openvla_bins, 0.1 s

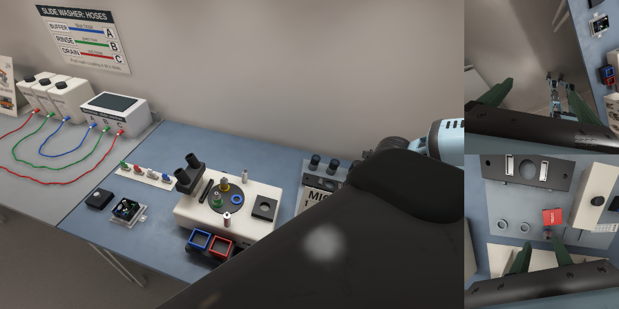R 365 153 635, -1 72 69, 100 -2 2, 41. L -445 169 183, 0 72 70, 85 -37 38, 110. Base. Head -32 44. Camera 654, 0 -72 -69

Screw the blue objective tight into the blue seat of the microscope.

130 131 130 128 127 128 96 128 128 128 128 128 128 255 128 128 128 128 128
